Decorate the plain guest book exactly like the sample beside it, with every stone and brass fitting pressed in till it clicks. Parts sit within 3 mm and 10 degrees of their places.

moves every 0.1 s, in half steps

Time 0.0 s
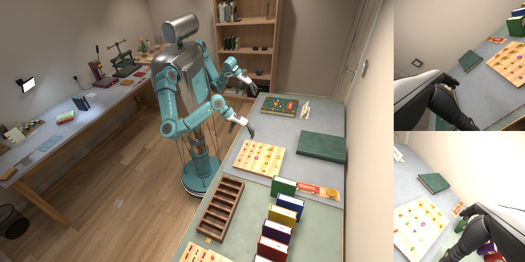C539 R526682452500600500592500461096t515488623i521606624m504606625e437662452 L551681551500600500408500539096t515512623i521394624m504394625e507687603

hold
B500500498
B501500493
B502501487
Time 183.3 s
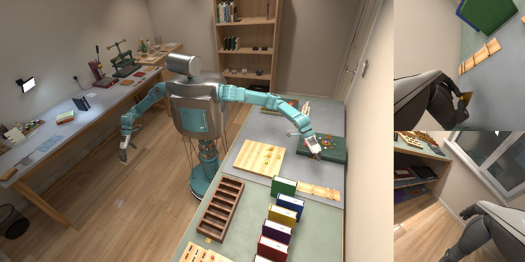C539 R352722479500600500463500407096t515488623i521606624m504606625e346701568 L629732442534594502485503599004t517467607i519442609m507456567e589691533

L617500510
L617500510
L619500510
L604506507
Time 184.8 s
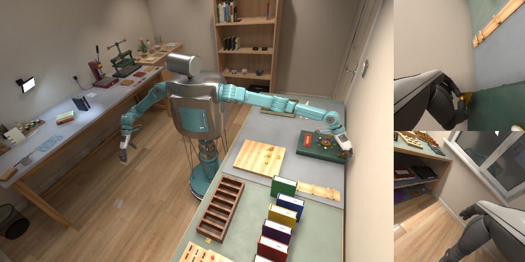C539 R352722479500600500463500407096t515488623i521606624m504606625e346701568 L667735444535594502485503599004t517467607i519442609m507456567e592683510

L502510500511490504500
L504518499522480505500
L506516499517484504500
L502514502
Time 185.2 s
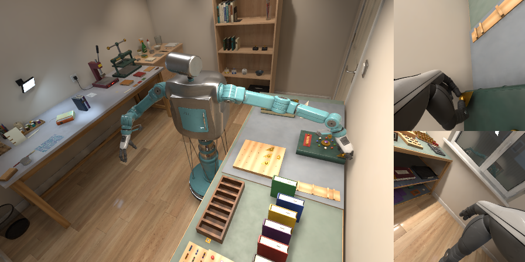C539 R352722479500600500463500407096t515488623i521606624m504606625e346701568 L667738445532594514476493597004t517467607i519442609m507456567e592680503

L500512502
L500512502
hold
hold
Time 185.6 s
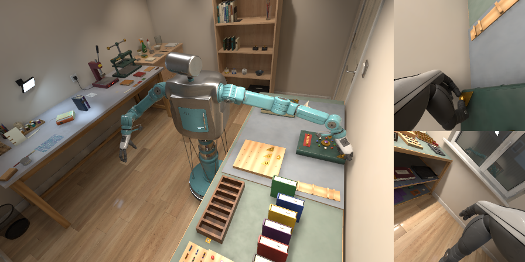C539 R352722479500600500463500407096t515488623i521606624m504606625e346701568 L667740445531594515476493597004t517467606i519442609m507456567e592681501

L500502500
hold
hold
Lt500499500i500502499
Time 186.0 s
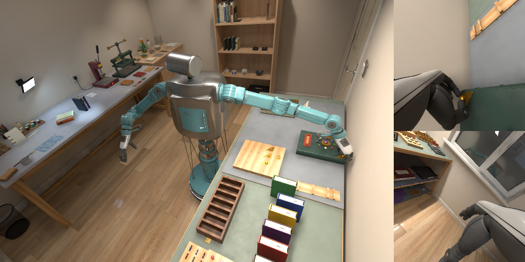C539 R352722479500600500463500407096t515488623i521606624m504606625e346701568 L667740445531594515476493597004t517467606i519442609m507456567e591681501

L500502500t500499500i500501500
L500500500t500501500i500499500
Lt500502500i500498500
L500496500t500503501i500497500
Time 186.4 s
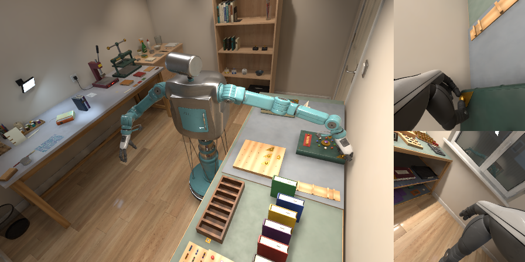C539 R352722479500600500463500407096t515488623i521606624m504606625e346701568 L667740445531594515476493597005t517468606i518441609m507456567e591681501

L500490502t500504500i500497500
L498480500t500508499i499491499m500500503
L494474499t500505499m500501505
L472474502498508502500i499495499m500501505
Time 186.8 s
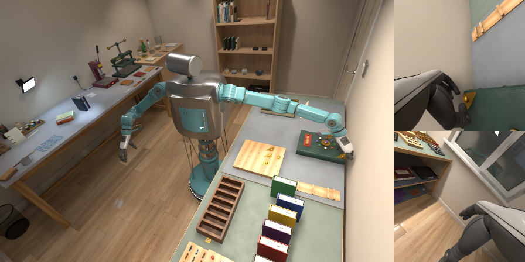C539 R352722479500600500463500407096t515488623i521606624m504606625e346701568 L667737445531594515476493597016t517475606i518433608m507456570e592680504

L445476509499520504500m500500504
L416480517497532507500
L394486520496542509500e492526598
L382492521496546511500e485526588
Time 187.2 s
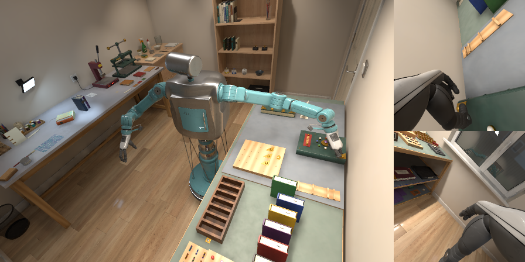C539 R352722479500600500463500407096t515488623i521606624m504606625e346702568 L651733448530595507497494600017t517475606i517431608m507456574e593684523

L379498519497548513500e478536567
L379502519499548513500e473544551
L381502517499546513500
L379500517501546514500
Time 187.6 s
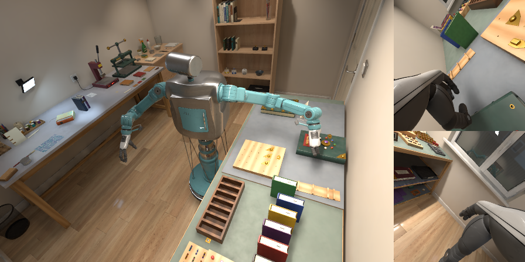C539 R352722479500600500463500407096t515488623i521606624m504606625e346702568 L626732452524597497530496595017t517475606i517431608m507456574e588692535

L379502517501548514500
L381502517501548514500
L380502515503548514500
L378502516505548513500
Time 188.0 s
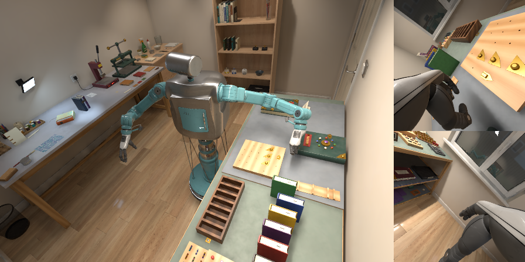C539 R352722479500600500463500407096t515488623i521606624m504606625e346701568 L604732456515599492557498582017t517475606i517431608m507456574e585695541

L378504516505548513500
L382512515505546513500e498502500
L390524513507546513500
L422536510509548512500
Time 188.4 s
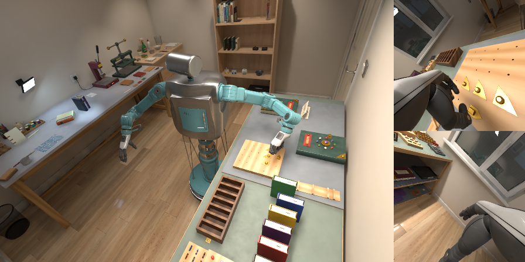C539 R352722479500600500463500407096t515488623i521606624m504606625e346701568 L576735460504600494583500556017t517475606i517431608m507456574e584695542

L456542504509546510500
L482534500506536509500
L494522499505526505500
L498510498503514503500
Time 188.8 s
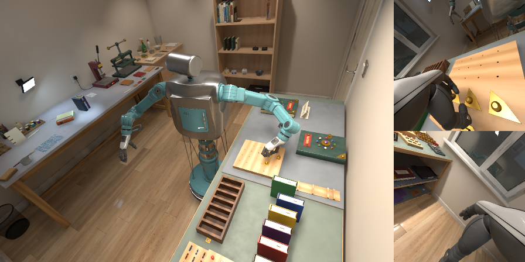C539 R352722479500600500463500407096t515488623i521606624m504606625e346701568 L570741461497600499595503531017t517475606i517431608m507456574e586696535

hold
L500500500
hold
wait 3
L500510510t500495500i500505500
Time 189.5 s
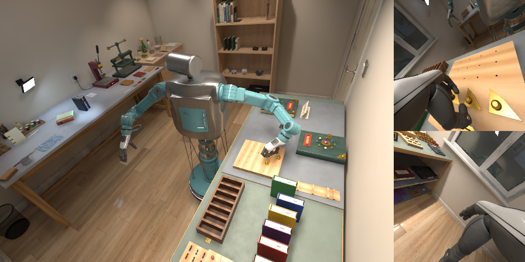C539 R352722479500600500463500407096t515488623i521606624m504606625e346701568 L570742461496600499595504529017t517475606i517431608m507456574e586696534

L498520519
L497526515i500505500
L499524504i500505500
Lt500499500i500505500
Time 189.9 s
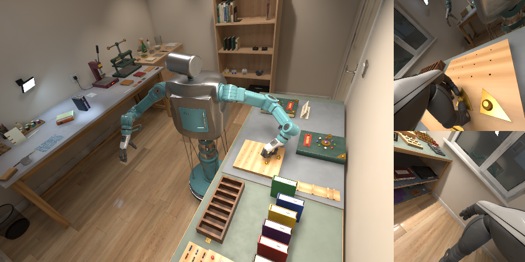C539 R352722479500600500463500407096t515488623i521606624m504606625e346701568 L570746463496600499595504529009t517470606i518437608m507456574e585697537

L500504500t501498500i501505500
Lt501497500i501505500
Lt500496500i500501500
Lt500500499i500502499
Lt500499499i500503498m500500497
hold
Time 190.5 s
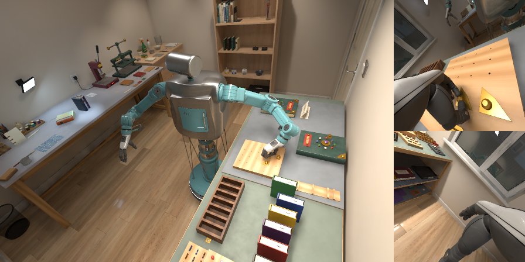C539 R352722479500600500463500407096t515488623i521606624m504606625e346701568 L570747463496600499595504529005t518469606i518441608m507456573e585697537

Lt500497499m500500497
Lm500500497
Lt500498499m500500497
Lm500500497
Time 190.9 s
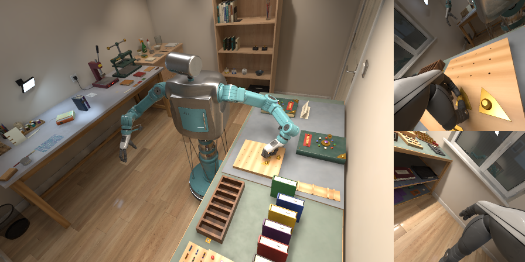C539 R352722479500600500463500407096t515488623i521606624m504606625e346701568 L570747463496600499595504530004t518467606i518441608m507456568e585697537

hold
hold
L500498500
L500496500
L500492500
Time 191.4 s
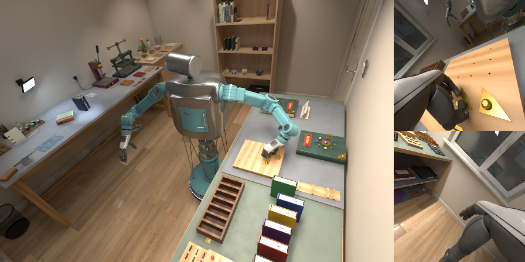C539 R352722479500600500463500407096t515488623i521606624m504606625e346701568 L570747464496600499595504530004t518467606i518441608m507456567e585697537

L500488500
L500478498
L502470500500498500500
L510462506500486500500
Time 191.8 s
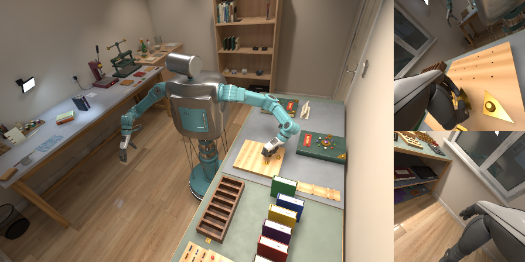C539 R352722479500600500463500407096t515488623i521606624m504606625e346701568 L570742463496600499595504530004t518467606i518441608m507456567e585696537

L520456514500468500500
L535458527500446500500
L547466536500430500500e454524570
L554476541500424500500e445528572
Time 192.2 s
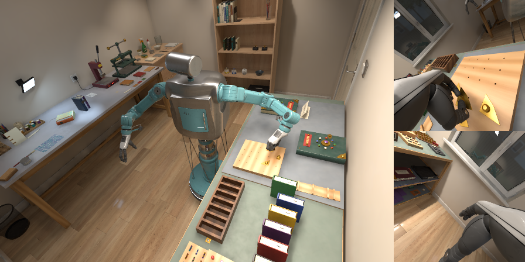C539 R352722479500600500463500407096t515488623i521606624m504606625e346701568 L577734468497600498579504561004t518467606i518441608m507456567e581697548

L557486542500422500500
L559494544500422500500
L561498543500422500500
L561500543500422498500
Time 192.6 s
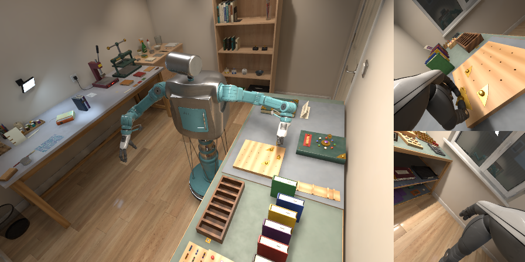C539 R352722479500600500463500407096t515488623i521606624m504606625e346701568 L590732477498600497533504594004t518467606i518441608m507456567e570700562

L561500543500422498500
L559500544500424500500
L559500544500424500500
L559500544500422500500e466518512
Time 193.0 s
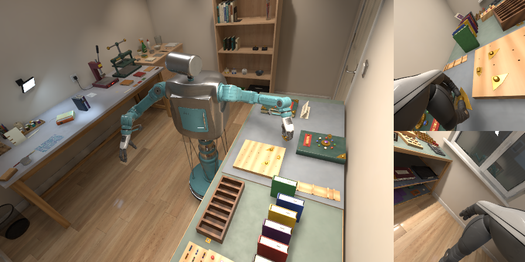C539 R352722479500600500463500407096t515488623i521606624m504606625e346701568 L603732486501600496477504597004t518467606i518441608m507456567e561702569

L559500544500422500500e472522502
L561500543500422500500e480522494
L561500541502422500500e491522486
L561500543502422500500
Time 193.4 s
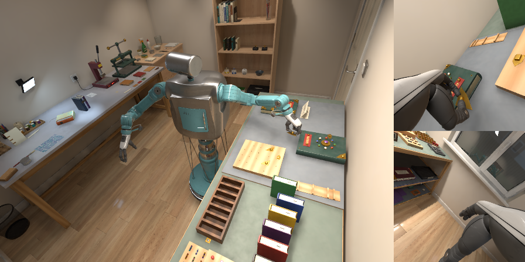C539 R352722479500600500463500407096t515488623i521606624m504606625e346701568 L616732495502600497428503569004t518467606i518441608m507456567e556706568

L559500542500422500500
L559502542500422498500
L559504542502422500500
L554510537502422500500e532510462
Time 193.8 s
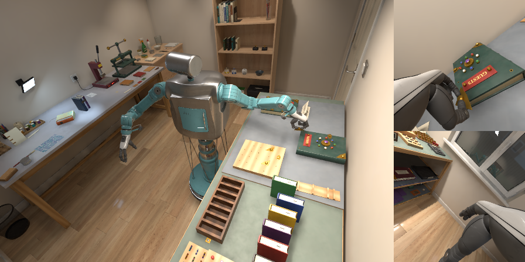C539 R352722479500600500463500407096t515488623i521606624m504606625e346701568 L629732504503600499402503520004t518467606i518441608m507456567e558711562

L546514529502424500500e533508457
L529516518502436500500e525512457
L512514508502454500500e516512463
L502508502502476500500
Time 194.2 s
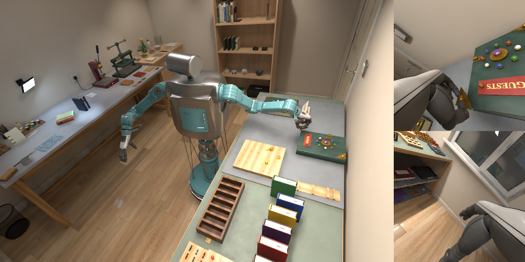C539 R352722479500600500463500407096t515488623i521606624m504606625e346701568 L635735509503600501404503474004t518467606i518441608m507456567e563713553

hold
hold
hold
hold
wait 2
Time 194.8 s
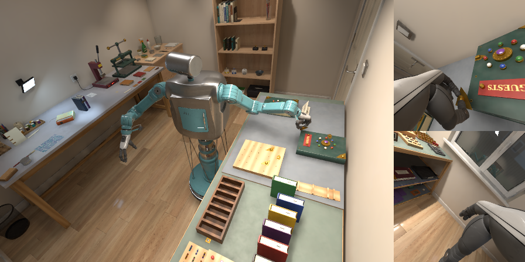C539 R352722479500600500463500407096t515488623i521606624m504606625e346701568 L635736509503600501404504471004t518467606i518441608m507456567e564713552

L504512491500498500500
L506524482500496500500
L505524485
L501518494
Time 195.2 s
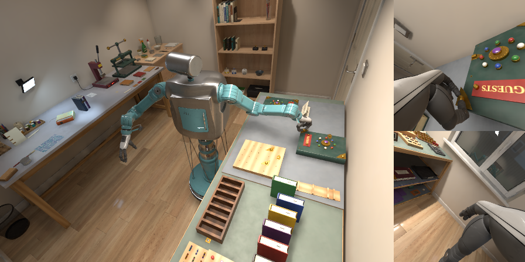C539 R352722479500600500463500407096t515488623i521606624m504606625e346701568 L636740506503600501405504469004t518467606i518441608m507456567e564714550

L498514500
L498512500
hold
L500502500
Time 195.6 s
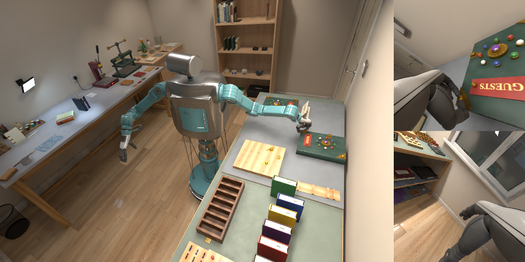C539 R352722479500600500463500407096t515488623i521606624m504606625e346701568 L636742506503600501405504469004t518467606i518441608m507456567e563715550

hold
L500500500
hold
Lt500500499i501502499
L500502500t500499500i500501500
Lt500501500i500499500
L500500500t500502500i499498500
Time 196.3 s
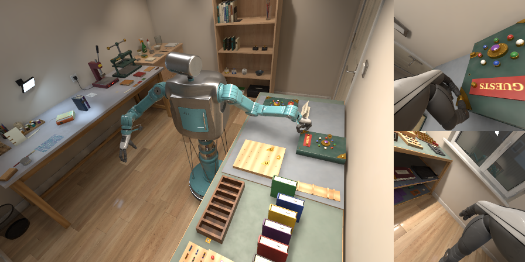C539 R352722479500600500463500407096t515488623i521606624m504606625e346701568 L636742506503600501405504469005t518468606i518440608m507456567e563715550

L500496500t500503500i500497500
L500494500t500503501i500497500
L500486500t499506501i499492499m500500503
L500476500t499504500i499494499m500500505
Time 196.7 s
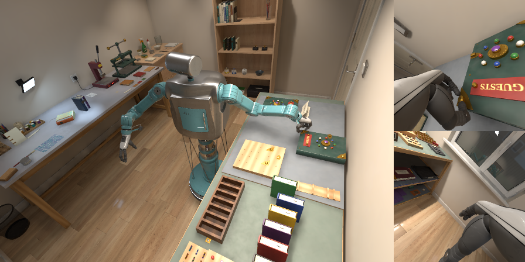C539 R352722479500600500463500407096t515488623i521606624m504606625e346701568 L636740506503600501405504469011t518472607i518436608m507456568e564715550

L486468493498506500500m500500505
L465466483496518499500i500499500m500500504
L438472471491534498500
L411480459487548499500e451508544
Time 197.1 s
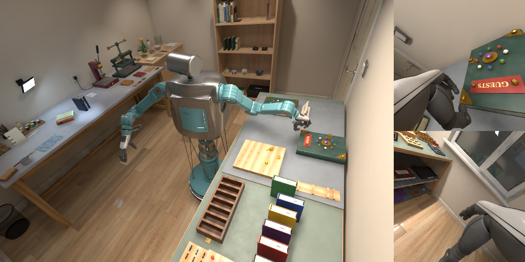C539 R352722479500600500463500407096t515488623i521606624m504606625e346701568 L629734503504600498402504482016t517474606i517432607m507456573e561715553

L394488450484558500500
L387496446484560502500
L387500444484562504500
L389502443483562506500e449494538
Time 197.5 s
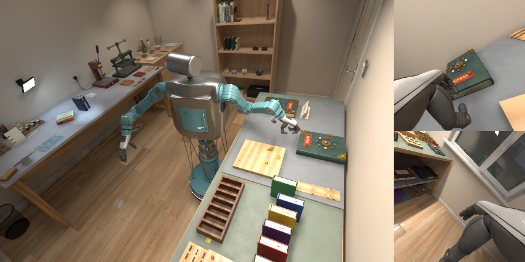C539 R352722479500600500463500407096t515488623i521606624m504606625e346701568 L609732493502599487402504518016t517474606i517432608m507456574e549717562

L391508445483562508500e471466554
L393518446485562507500e497436568
L412532457486562511500e509436557
L444544472487562513500e512452536
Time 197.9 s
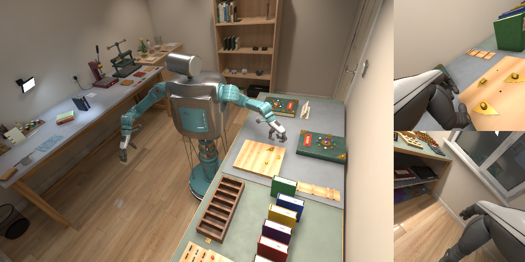C539 R352722479500600500463500407096t515488623i521606624m504606625e346701568 L584735481487597479422503563016t517474606i517432608m507456574e546707574

L476542485489554513500
L495528495490542510500
L500516500494526508500
hold
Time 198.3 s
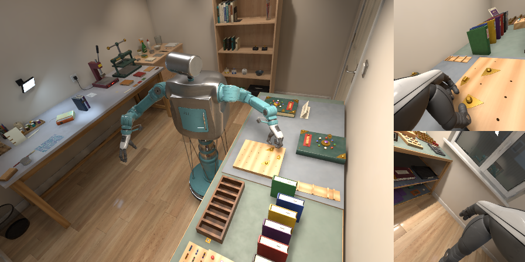C539 R352722479500600500463500407096t515488623i521606624m504606625e346701568 L580742480473594479445503583016t517474606i517432608m507456574e551700576

hold
L502500500500500500500
hold
hold
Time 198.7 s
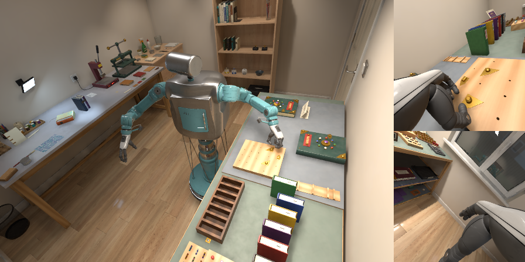C539 R352722479500600500463500407096t515488623i521606624m504606625e346701568 L580742480473594479446503584016t517474606i517432608m507456574e551700576

hold
hold
L493504495t501495500i501505500
L485510489
L482512486i500505500
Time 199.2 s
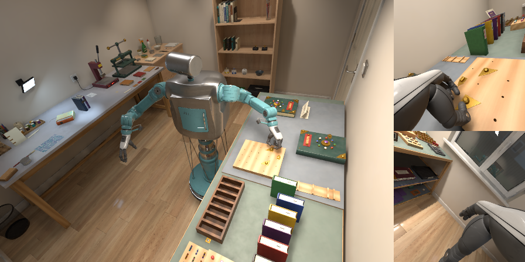C539 R352722479500600500463500407096t515488623i521606624m504606625e346701568 L578743478473594479446503584009t518470606i518436608m507456574e551701576

L485512487i500505500
L492516494t500499500i500505500
L496520499t500498500i501505500
L498514500t500497500i501505500
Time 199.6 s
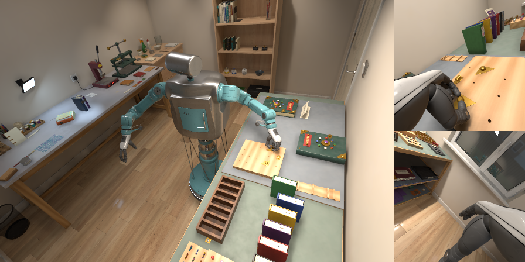C539 R352722479500600500463500407096t515488623i521606624m504606625e346701568 L577746477473594479446503584005t518468606i518441608m507456574e550704575

L500506500t500496500i500501500
Lt500500499
Lt500499498i500503498m500500498
Lm500500497
Lm500500497
Lm500500497
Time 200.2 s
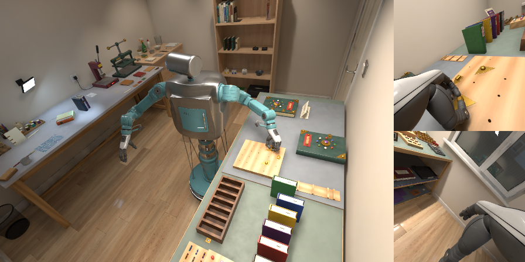C539 R352722479500600500463500407096t515488623i521606624m504606625e346701568 L577747477473594479446503584004t518468606i518441607m507456571e549704575

Lm500500497
Lm500500497
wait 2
L500500500
L500496500
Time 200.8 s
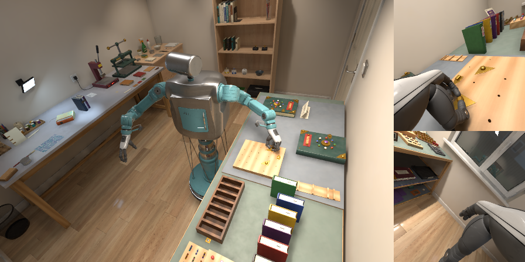C539 R352722479500600500463500407096t515488623i521606624m504606625e346701568 L577747477473594479446503584004t518468606i518441607m507456567e549704575

L500492500
L500486500
L500478500
L502470500
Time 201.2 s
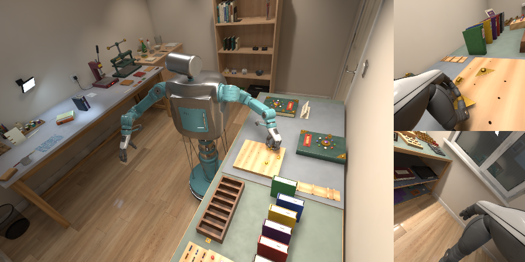C539 R352722479500600500463500407096t515488623i521606624m504606625e346701568 L577744477473594479446503584004t518468606i518441607m507456567e550703575

L511462502500490500500
L528456504500480500500
L565456508500468500500
L601462510500458500500
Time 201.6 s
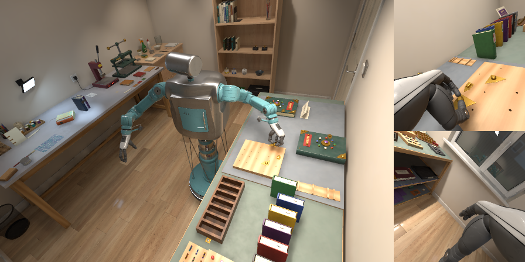C539 R352722479500600500463500407096t515488623i521606624m504606625e346701568 L584735478476594475435503576004t518468606i518441607m507456567e553701575

L622476511500454500500
L628490512500452500500
L628498512500452498500
L628500512500452498500
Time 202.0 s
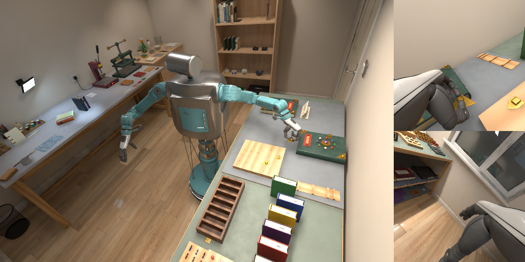C539 R352722479500600500463500407096t515488623i521606624m504606625e346701568 L607732479483594469416503554004t518468606i518441607m507456567e560703569

L630502511502452498500
L630502511502452498500
L630502511500452498500
L630500511500452498500
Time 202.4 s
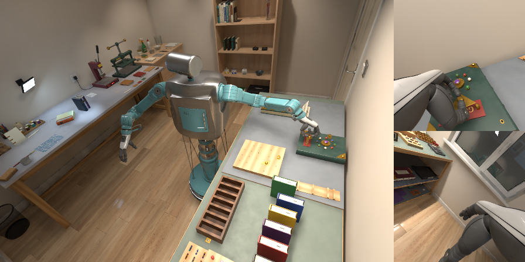C539 R352722479500600500463500407096t515488623i521606624m504606625e346701568 L638732481496594465402503518004t518468606i518441607m507456567e570704557

L628500512502452500500
L628502512502452500500
L630502511502452498500
L625504508502452498500
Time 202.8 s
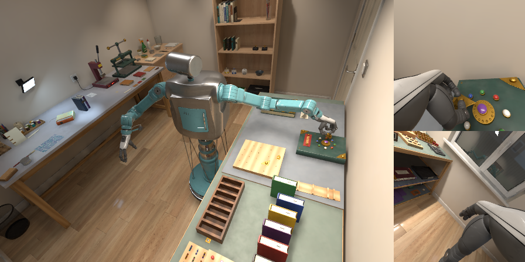C539 R352722479500600500463500407096t515488623i521606624m504606625e346701568 L665732483507594466401502483004t518468606i518441607m507456567e581700541

L598510506502452498500
L564516504502454498500
L533516503503462497500
L515512501503472497500
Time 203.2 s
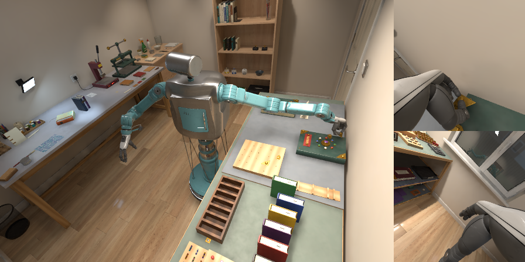C539 R352722479500600500463500407096t515488623i521606624m504606625e346701568 L681735484518594470412502453004t518468606i518441607m507456567e588695525

L504508501502484498500
hold
hold
hold
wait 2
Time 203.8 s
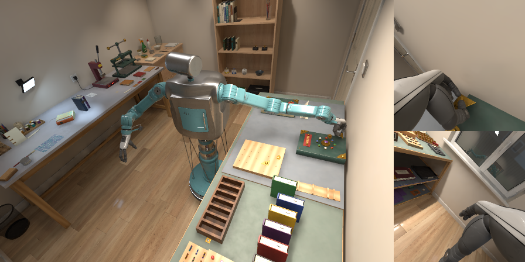C539 R352722479500600500463500407096t515488623i521606624m504606625e346701568 L682736484521594472415503447004t518468606i518441607m507456567e588695523

hold
L515512484497504507500
L528520471492508512500
L521520475
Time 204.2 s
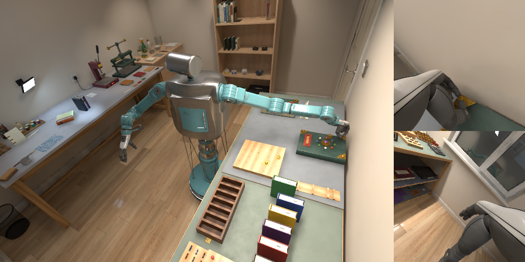C539 R352722479500600500463500407096t515488623i521606624m504606625e346701568 L685738480515594469413497450004t518468606i518441607m507456567e590691517

L506516492
L500512500500500500500
L500510502
L500508500
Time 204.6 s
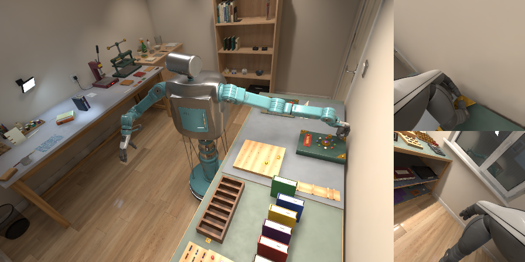C539 R352722479500600500463500407096t515488623i521606624m504606625e346701568 L685740479515594469413497450004t518468606i518441607m507456567e590690514

hold
hold
L500500500
L500494500
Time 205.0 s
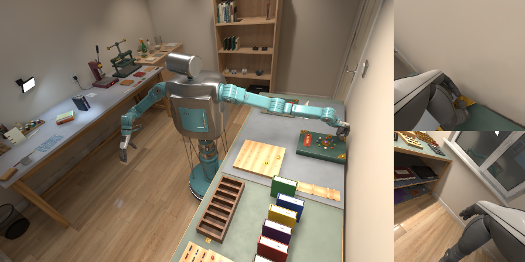C539 R352722479500600500463500407096t515488623i521606624m504606625e346701568 L685740479514594469413497450004t518468606i518441607m507456567e590690514

L498494500
L496496499
hold
L500502498
